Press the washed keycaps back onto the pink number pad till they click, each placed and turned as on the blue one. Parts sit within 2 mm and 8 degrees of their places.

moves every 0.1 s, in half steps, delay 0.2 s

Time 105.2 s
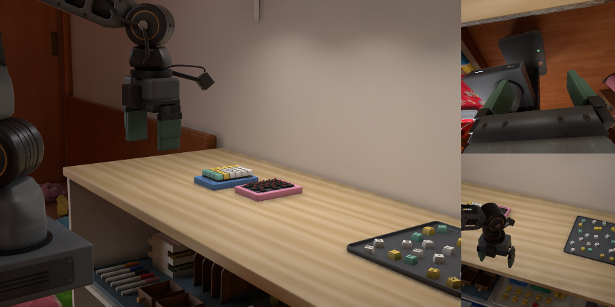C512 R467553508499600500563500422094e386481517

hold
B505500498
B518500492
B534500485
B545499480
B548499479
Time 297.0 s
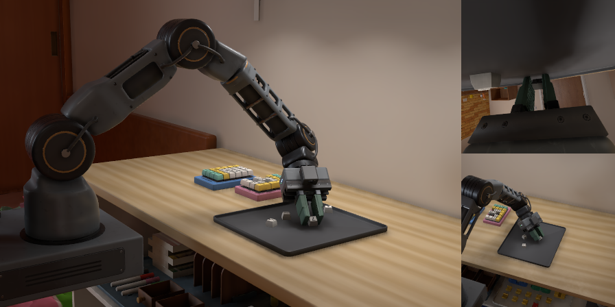C512 R542599549513567427599500517017e477511557

hold
hold
hold
R500486500
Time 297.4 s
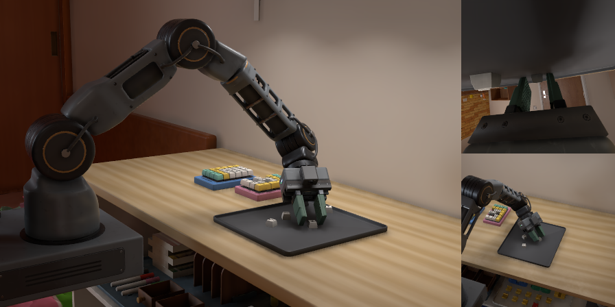C512 R542599549513567427599500517030e477511557

R499464498
R499460498
hold
hold
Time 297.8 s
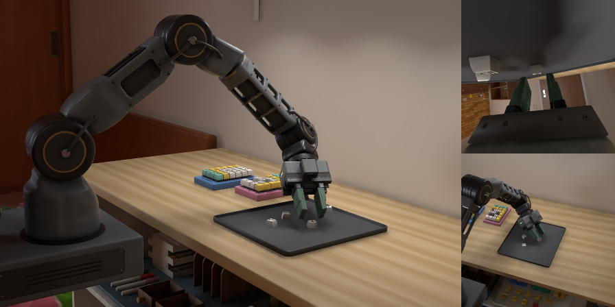C512 R542594549513567427599500517030e476509556

R500500500
hold
R500492500504508500494
R497478499513524502500
R496472500523544500500
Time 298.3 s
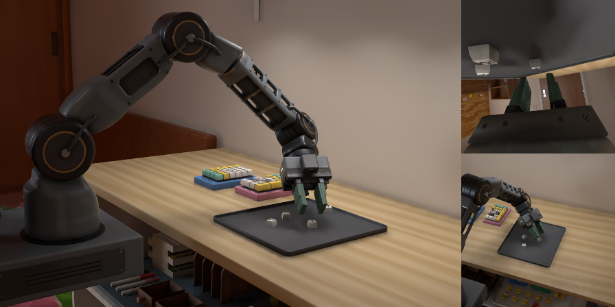C512 R542593549513567427599500517030e475508556

R494476501532562499500
R492484502536572494500
R495496503538574489500
R498502504537576485500
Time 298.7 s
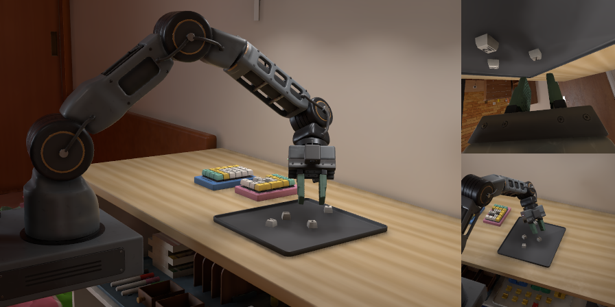C512 R541588549492578438599499486030e477508552

R500502504534576479500
R503502505530574473500
R505506504526576470500
R505514501521572469500
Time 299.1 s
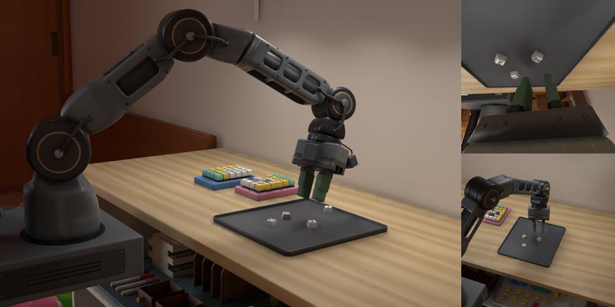C512 R540588550476593472575499434024e478506544

R505526501515562470500
R504534500511550475500
R503534498506536483500
R502524499503520489500
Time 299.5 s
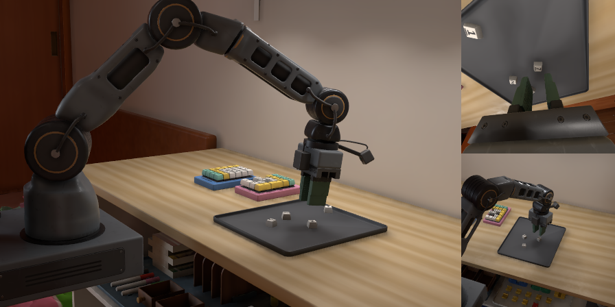C512 R541591550491599496530499405024e473500539

R501510502500508496500
hold
R500500500
hold
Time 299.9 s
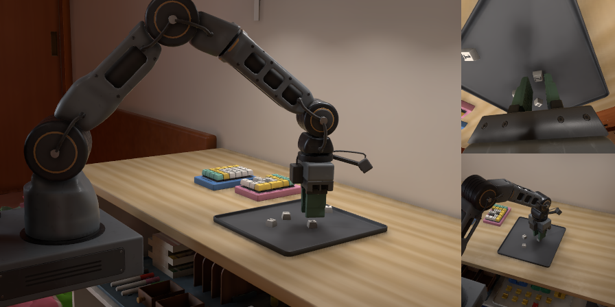C512 R542596550499600500512500401024e472500538

R500508500
R500520500
R500526500
R500522500
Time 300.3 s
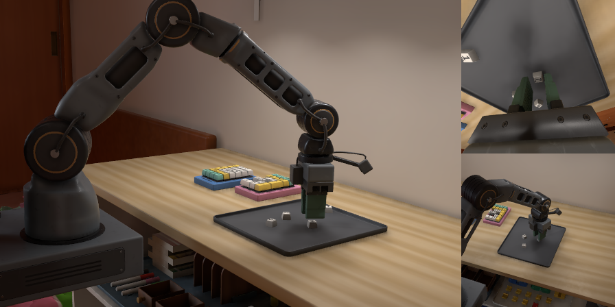C512 R542598550499600499513500401024e473500538

R498516501
hold
hold
hold
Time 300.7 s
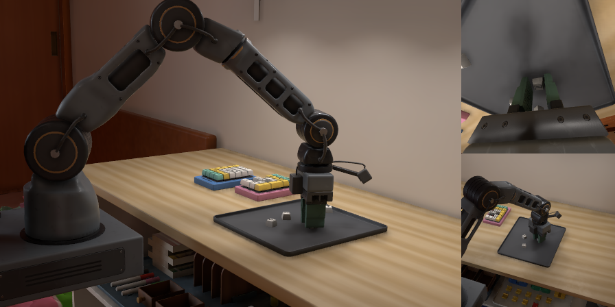C512 R542602550499600499513500401024e475502539

R502500499500500500497
hold
R500500500
hold
hold
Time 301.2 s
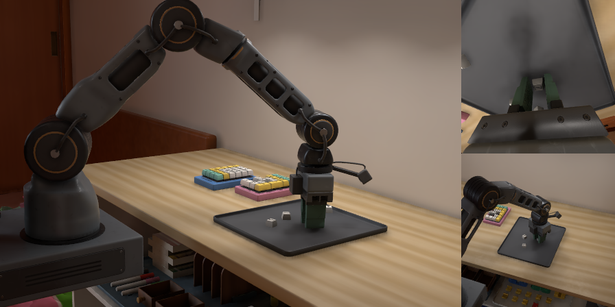C512 R542602550499600499513500401024e475502539

R500500500500500500497
hold
R500500500500500500497
hold
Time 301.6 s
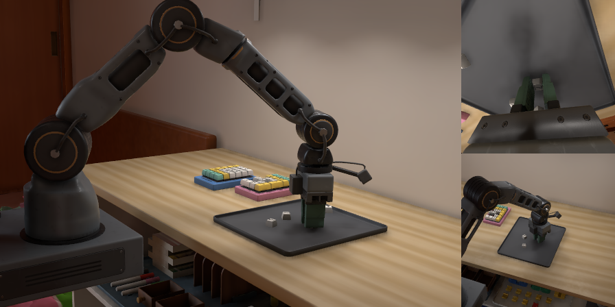C512 R542602550499600499513500401018e475502539

R500504500500500500497
hold
hold
hold
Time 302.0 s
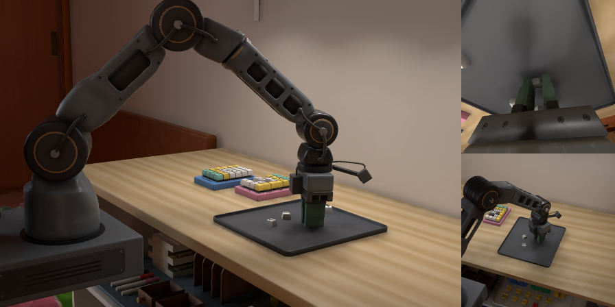C512 R542602550499600500513500401016e475502539

hold
R500478500
R498456504500496500500
R492450526500480500500
R485460553500458500500
R474466585500432500500
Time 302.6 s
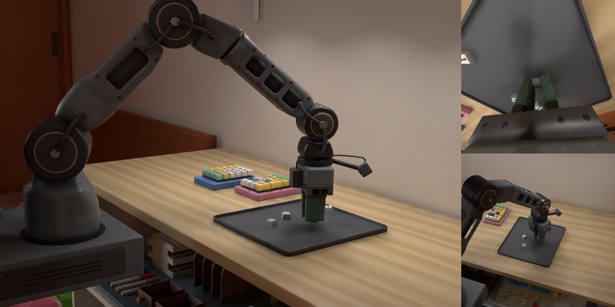C512 R542597550500600500514500401016e473500538

R464470608500412500500
R462482619500404500500
R463496618500404500500
R463502618500404500500
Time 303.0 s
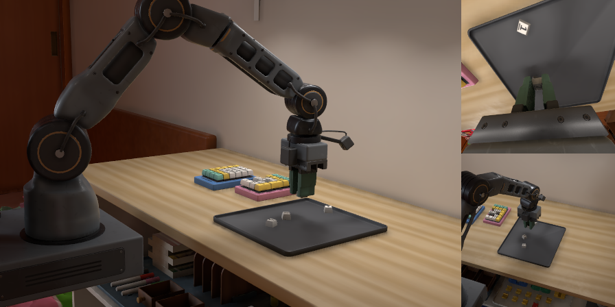C512 R537589568500600499558500419016e467497545

R463500620501402502500
R462500619501402502500
R463502618500402500500
R464502608500412500500
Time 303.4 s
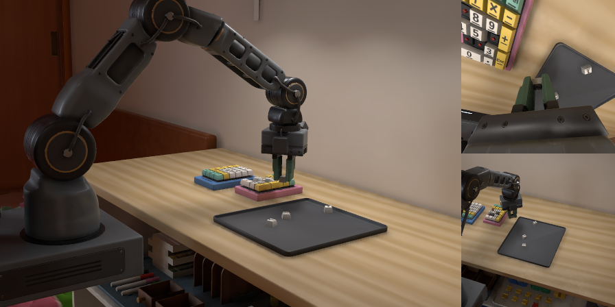C512 R529588594500600499598500479016e465498556

R470506590501426502500
R481516565501446502500
R488524542502466499500
R493518520502482499500
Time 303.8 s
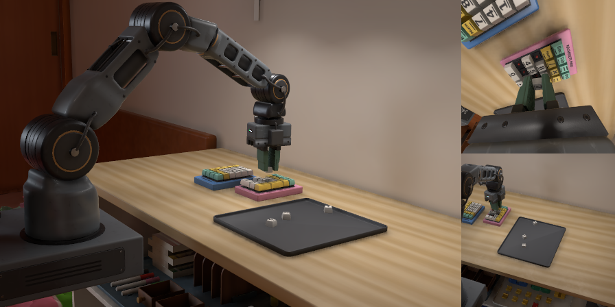C512 R521589617499600499590501544016e464504567

hold
hold
hold
hold
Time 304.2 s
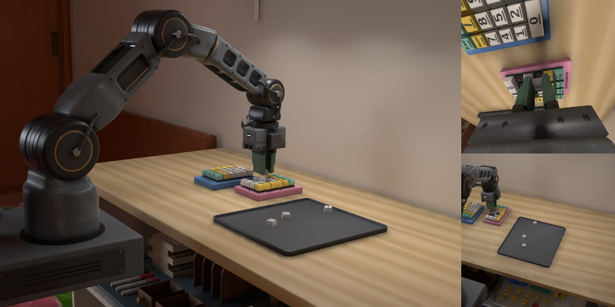C512 R520592623500600499581501558016e464507570

R502506499
R502514499
R500514500
R500510500
hold
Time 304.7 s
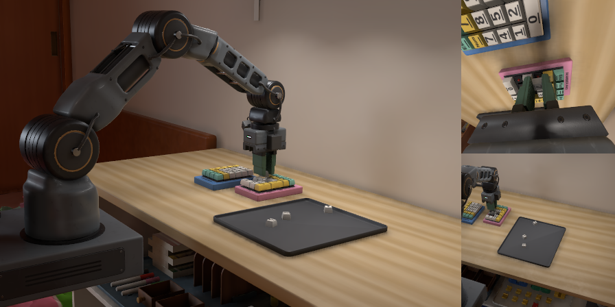C512 R520594623500600499581500558016e465507570

hold
R500500500500500500507
hold
hold
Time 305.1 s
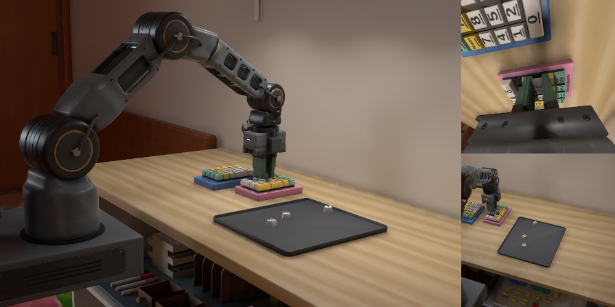C512 R520595623500600499582501558016e465508571

hold
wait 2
R500496500500500500477
R500492500
hold
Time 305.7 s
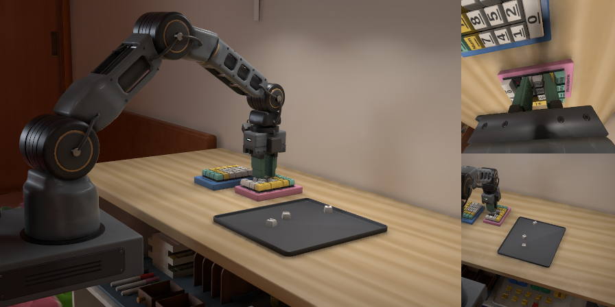C512 R520595623500600499582501558023e465508571

R500502500
R500512500
R500520500
R500524500
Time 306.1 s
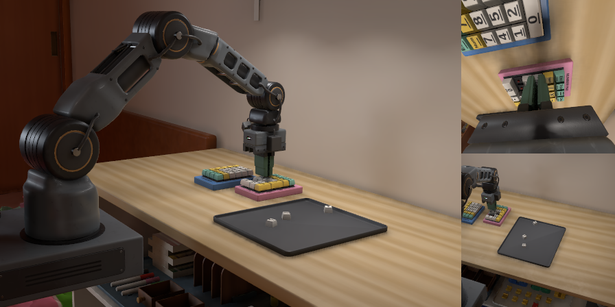C512 R520594623500600499582500558000e465507571

R500528500
R500530500
R500528500
R500516500
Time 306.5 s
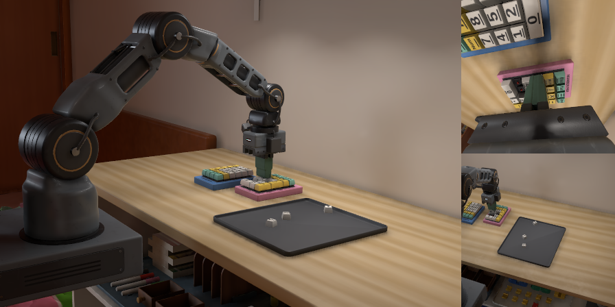C512 R520595623501600500582500558000e465508571

R500506500
R500502500
hold
hold
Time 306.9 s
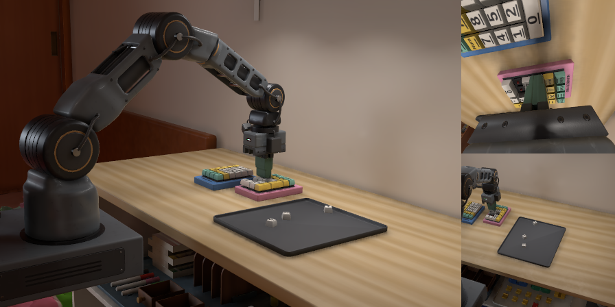C512 R520595623500600499582501558000e465508571

R500478500500500500524
R502458496500498500500
R514462480500490500500
R529484459500478500500
R544496434500464500500
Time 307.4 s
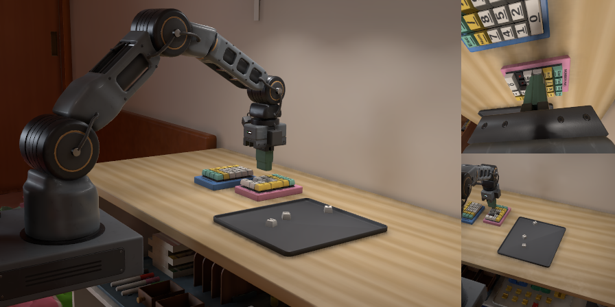C512 R521589621500600499580500561000e464505569

R554498416500452500500
R561500407500448500500
R563500406500448500500
R563502406500448500500
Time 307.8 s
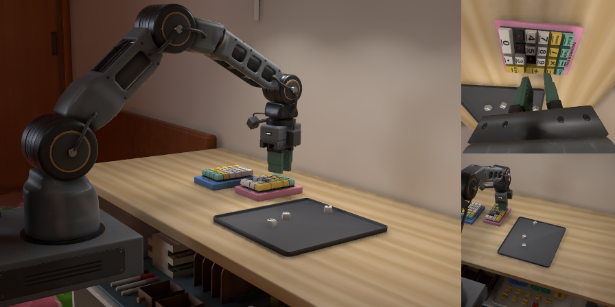C512 R530588607500600500560500580024e467504563

R560506413500448500500
R554520419500452500500
R547532430499460498500
R535534449499472498500
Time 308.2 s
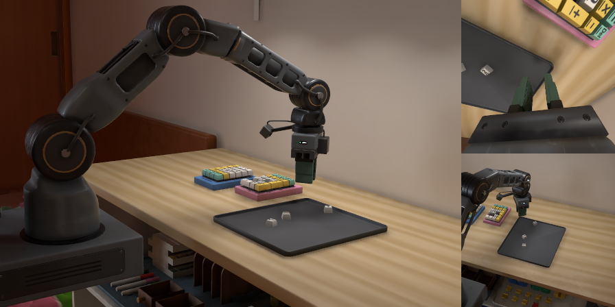C512 R544589587499600500525500597024e473505555

R522530466499480498500
R511518484
hold
R500500500500500500500
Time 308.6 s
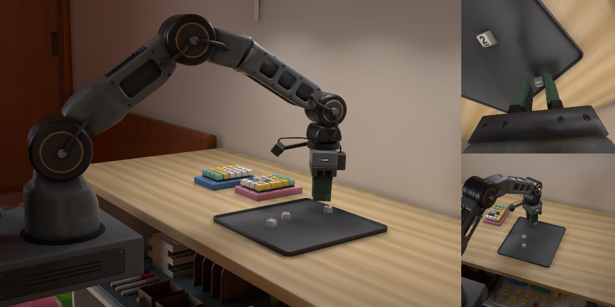C512 R550596577500600500505500600024e478509550

hold
R500500500
R500512500
R500524500
R500526500
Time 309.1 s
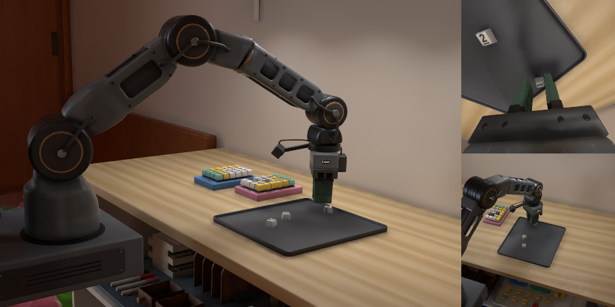C512 R550597577500600500505500600024e479509550

R500520500
R500512500
hold
hold
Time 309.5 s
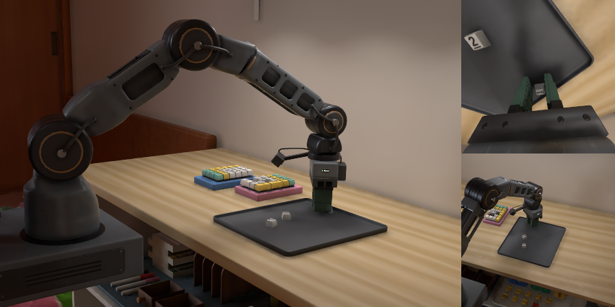C512 R550602577500600500505500600024e480511551

hold
R500500500498500501497
hold
R500500500500500500500
hold
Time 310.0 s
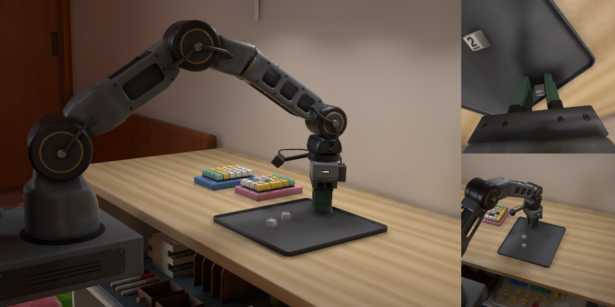C512 R550602577499600499505501600024e480512551

R500500500500500500497
R500500500500500500497
hold
R500500500500500500497
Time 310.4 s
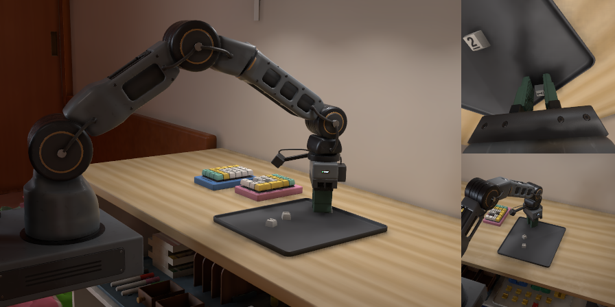C512 R550602577499600499505501600018e480512551

hold
R500500500500500500497
R500486500
R500464500
R498452504500512500500
R490458511500532500500
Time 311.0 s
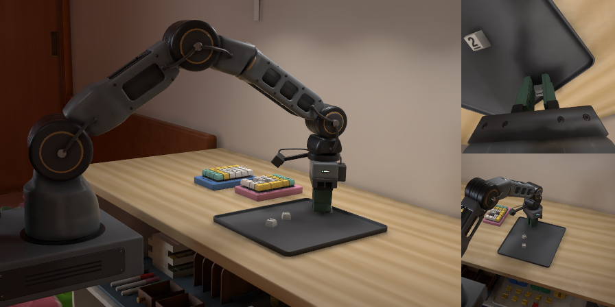C512 R550601577499600499505501600017e480511551

R481464519500556500500
R473466525501582502500
R470474532503596501500
R468488533502602499500
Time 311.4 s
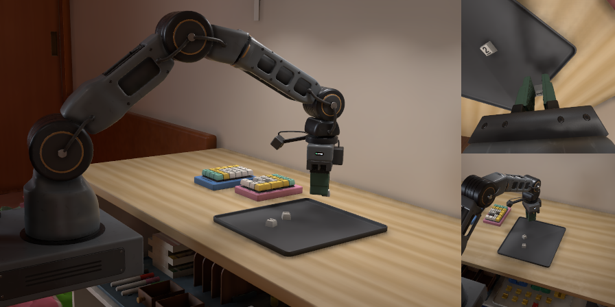C512 R548592579499600499528501596017e476507551

R468498533500602500500
R470500532501600502500
R468500533501602502500
R468500533500602500500
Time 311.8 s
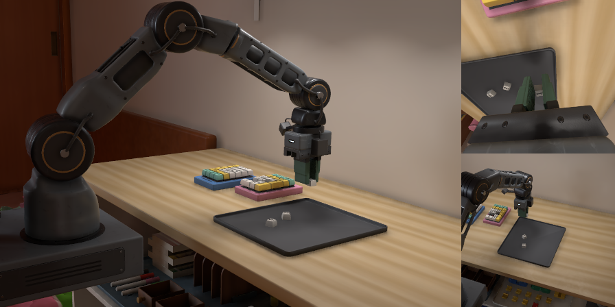C512 R541588586500600500586500551017e471503553

R468500533500602500500
R470500532501600502500
R470500532501602502500
R468500533500602500500
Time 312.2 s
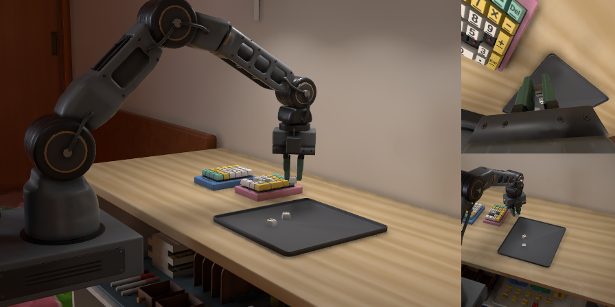C512 R535588593501600500597499478017e468501556

R467500531500600500500
R469500530501600502500
R470500532501602502500
R468500533500602500500
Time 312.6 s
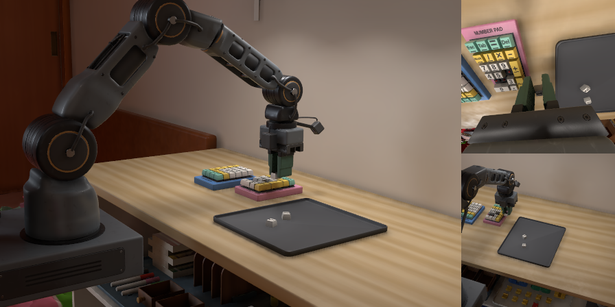C512 R528588600501600500555499416017e465500558

R468500533500602500500
R468500533501602502497
R471502529501594502500
R474504527500586500500
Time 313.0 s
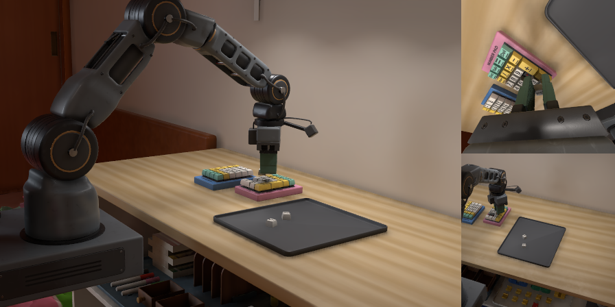C512 R521588607500600499481499402016e462499561

R480512521502570499500
R486522515503548501500
R491522508501528502500
hold
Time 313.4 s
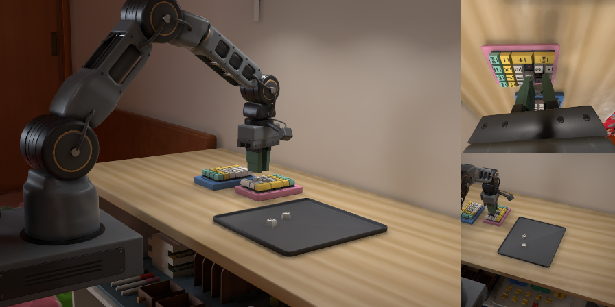C512 R515590613500600499426500432016e460499564

R498502501500502500500
hold
hold
hold
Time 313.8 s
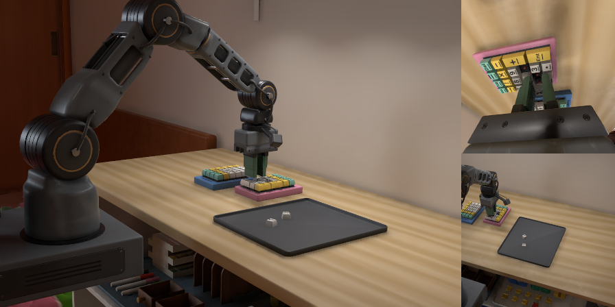C512 R514593614499600500418499442016e460500565

hold
R502506499
R500512500
R500514500
R500508500
R500504500
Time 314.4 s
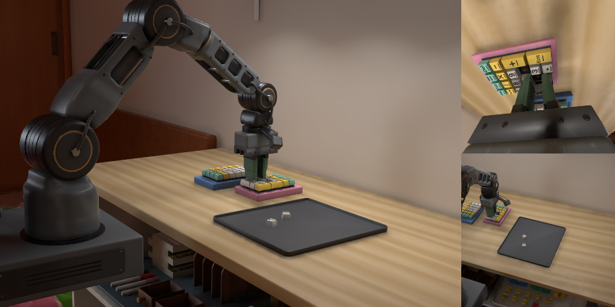C512 R514594614499600500419499442016e461501565

hold
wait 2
R500500500499500498508
hold
R500500500500500500500
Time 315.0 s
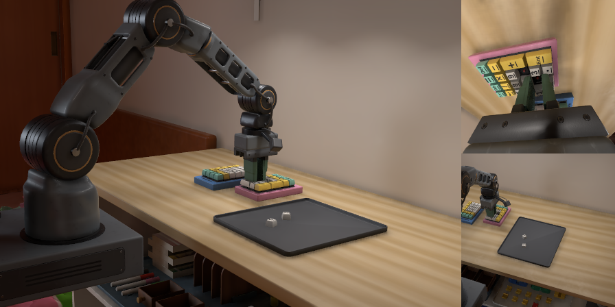C512 R514595614499600500419499442016e461501566

hold
hold
hold
hold
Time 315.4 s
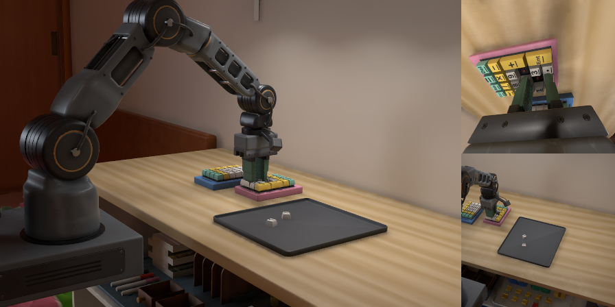C512 R514595614500600499419500442024e461501566

hold
R500496500500500500476
R498492501
R491494512
R485502521
R489512516
R498518504
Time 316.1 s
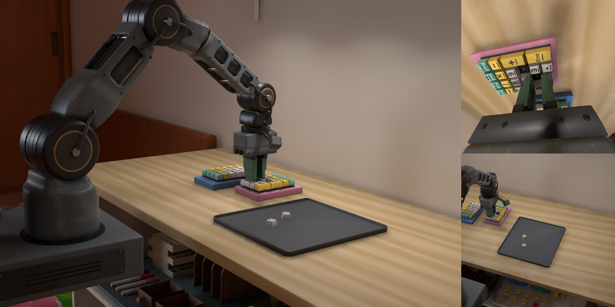C512 R514594615500600500419500442010e460501566

R500524500
R500530500
R500530500
R500526500
